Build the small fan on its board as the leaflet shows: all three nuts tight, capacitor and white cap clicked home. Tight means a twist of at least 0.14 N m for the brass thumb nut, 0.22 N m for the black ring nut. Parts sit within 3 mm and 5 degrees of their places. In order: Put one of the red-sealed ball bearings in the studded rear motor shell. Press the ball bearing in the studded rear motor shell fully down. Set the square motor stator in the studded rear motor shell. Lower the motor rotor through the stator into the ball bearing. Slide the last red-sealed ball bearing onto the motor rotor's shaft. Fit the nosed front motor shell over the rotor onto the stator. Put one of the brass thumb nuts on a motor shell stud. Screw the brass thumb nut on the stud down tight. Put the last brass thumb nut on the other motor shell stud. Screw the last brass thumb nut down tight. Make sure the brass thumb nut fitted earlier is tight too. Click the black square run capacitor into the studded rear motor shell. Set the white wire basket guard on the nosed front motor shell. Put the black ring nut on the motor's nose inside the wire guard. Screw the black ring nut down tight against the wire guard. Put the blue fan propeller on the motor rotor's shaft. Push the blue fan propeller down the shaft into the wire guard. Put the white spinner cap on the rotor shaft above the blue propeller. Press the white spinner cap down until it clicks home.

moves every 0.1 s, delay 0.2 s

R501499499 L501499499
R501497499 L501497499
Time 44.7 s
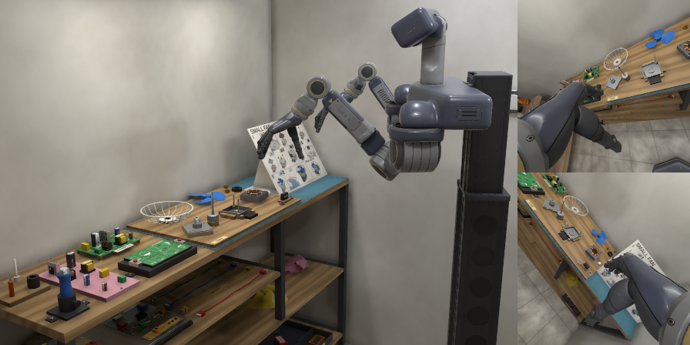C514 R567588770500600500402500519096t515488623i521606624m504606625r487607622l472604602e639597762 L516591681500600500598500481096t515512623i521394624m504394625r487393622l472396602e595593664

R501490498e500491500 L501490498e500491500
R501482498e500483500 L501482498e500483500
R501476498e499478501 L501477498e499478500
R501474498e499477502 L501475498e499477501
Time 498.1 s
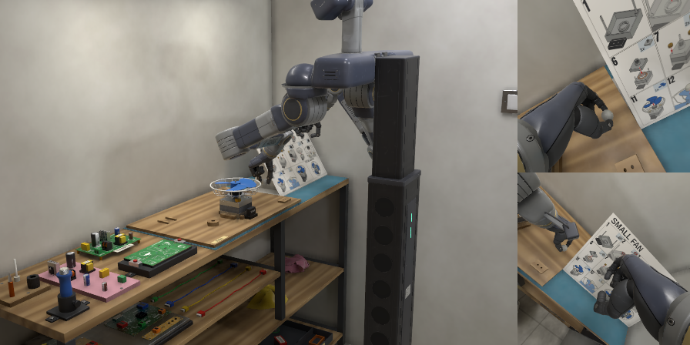C514 R546603812499600499407500536014t517527606i517568608m506544574r490541566l478539560e615611783 L502638789512598517584499445010t515471624i516438626m507455563r490457556l478459551e478585699

L479472466499500500500e480491469
L479471466499500500500e482490469
L479472465498500500500e483489468
L479474464e485489465
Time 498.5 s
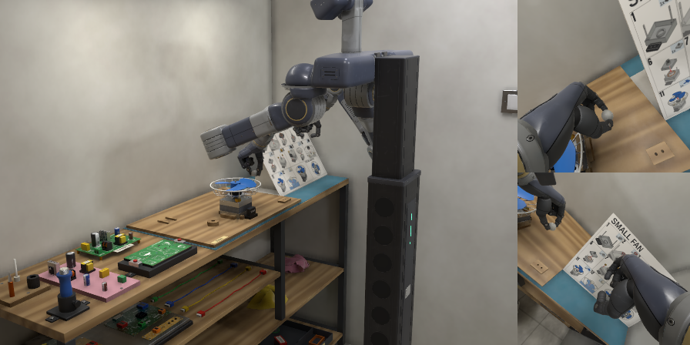C514 R546603811499600499407500536014t517527606i517568608m506544574r490541566l478539560e615611783 L492626775512598516583499445010t515471624i516438626m507455563r490457556l478459551e468581685

L480479461e488492461
L482485458499501500500e491495456
L485493457e496499455
L487499460499500500500e500501457
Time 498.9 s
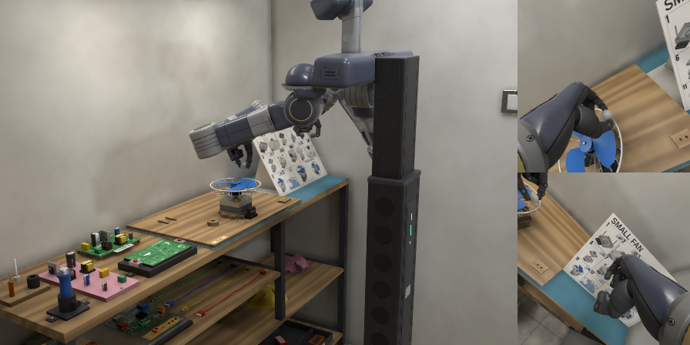C514 R546603812499600499407500536014t517527606i517568608m506544574r490541566l478539560e615611783 L483616758512598515583498445010t515471624i516438626m507455563r490457556l478459551e462577669

L491505468e503503465
L494510478499500499500
L496514487
L498513492499500500500
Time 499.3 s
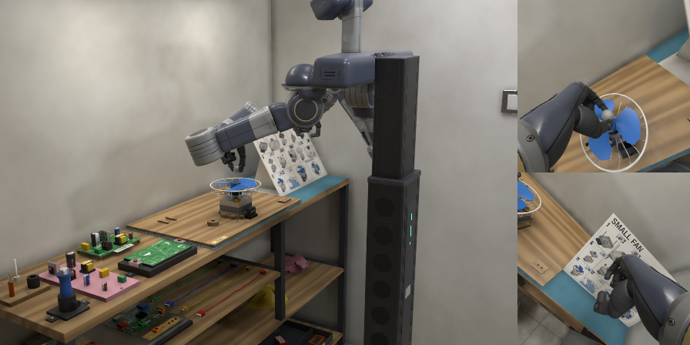C514 R546603811499600499407500536014t517527606i517568608m506544574r490541566l478539560e615611783 L478616742512598514583497444010t515471624i516438626m507455563r490457556l478459551e461577650

L500508496
hold
hold
hold
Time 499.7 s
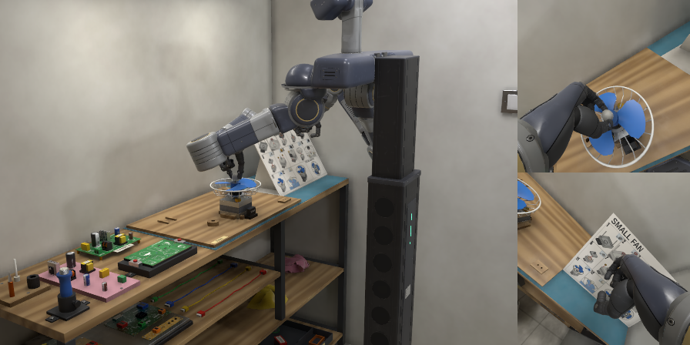C514 R546603811499600499407500536014t517527606i517568608m506544574r490541566l478539560e615611783 L477621739513598513583496444010t515471624i516438626m507455563r490457556l478459551e463580645

hold
hold
hold
L500502499
L499505498
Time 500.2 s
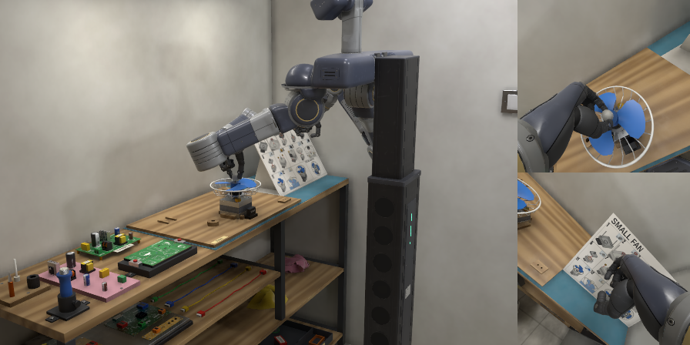C514 R546603811499600499407500536014t517527606i517568608m506544574r490541566l478539560e615611783 L477621740513598513583496444010t515471624i516438626m507455563r490457556l478459551e463580645

L500507498
L500506499
L501503499
L501501499
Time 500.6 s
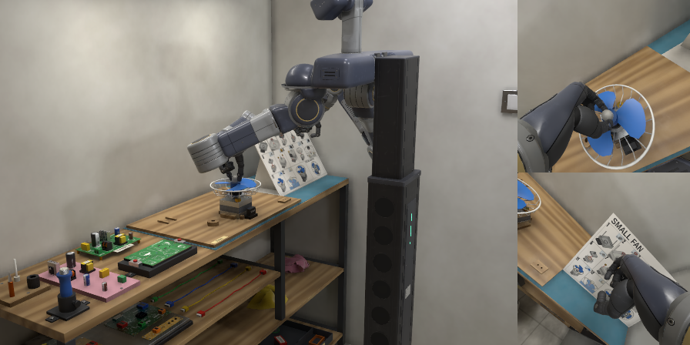C514 R546603811499600499407500536014t517527606i517568608m506544574r490541566l478539560e615611783 L477623739513598513583496444010t516471624i516438626m507455563r490457556l478459551e464581645

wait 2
Lt500489497i501510496
Lt500496499i500504499
Lt500501500i500499500
Lt500502500i500498500
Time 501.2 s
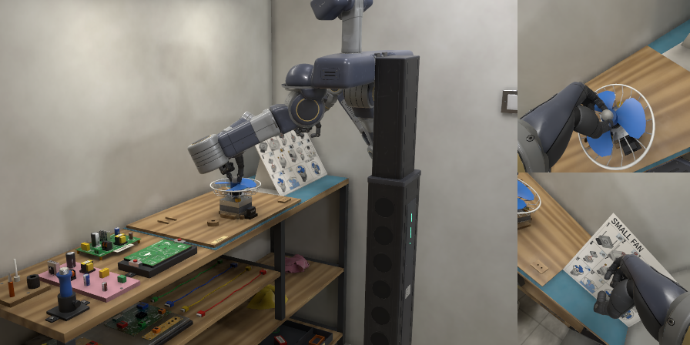C514 R546603811499600499407500536014t517527606i517568608m506544574r490541566l478539560e615611783 L477624739513598513583496444010t516471624i515438625m507455563r490457556l478459551e464581644

Lt500503500i500497500
Lt500504500i500496500
Lt500504500i500494500m500501505r500502504l500500503
Lt500502500m500501506r500501503l500501503
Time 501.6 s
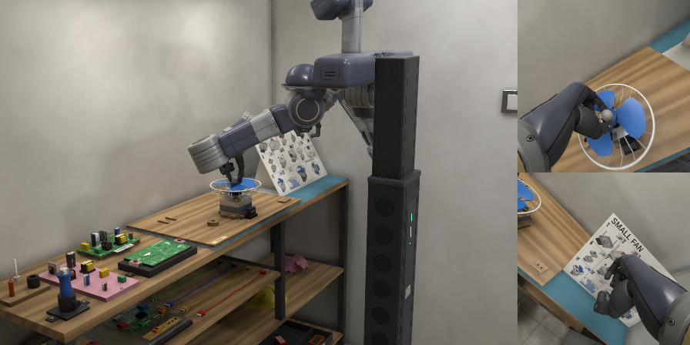C514 R546603811499600499407500536014t517527606i517568608m506544574r490541566l478539560e615611783 L477624739513598513583496444014t515474624i515436625m507455563r490457556l478459551e464581644

Lm500500506r500502506l501502506
Lm500500506r500501504l500501504
L501498499m500500505r500500504l500500503
L501494499m500501503r500500502l500500502
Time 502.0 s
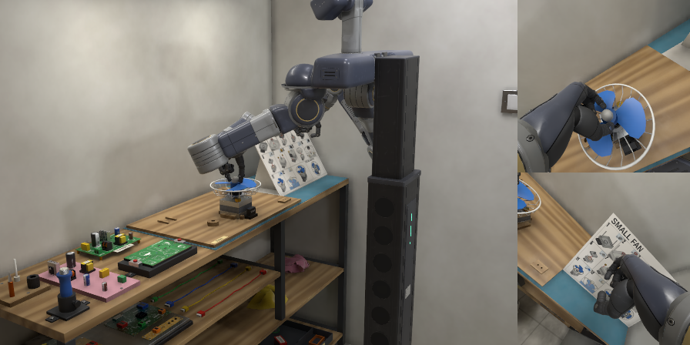C514 R546603811499600499407500536014t517527606i517568608m506544574r490541566l478539560e615611783 L477624739513598513583496444019t515477624i515430625m507456569r490459561l478460556e464581644

L501489499m500500502r500500502
L500487499r500500502e496492501
L500488499r500500502l501500501e496492501
L501493499r500501501e498495501
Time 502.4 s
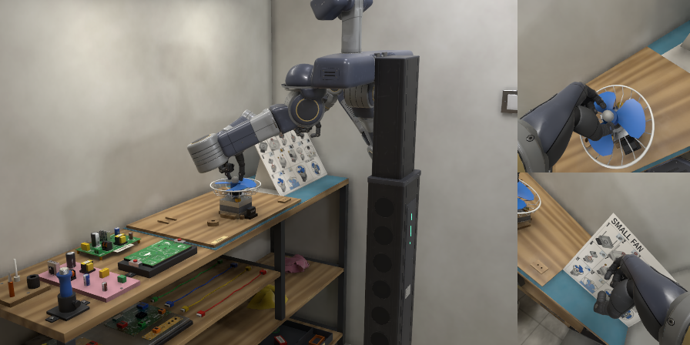C514 R546603811499600499407500536014t517527606i517568608m506544574r490541566l478539560e615611783 L477622739513598513583496444019t515477624i515429625m507457573r490459564l478460558e463581645

Lr500501501
Ll500501501
hold
hold
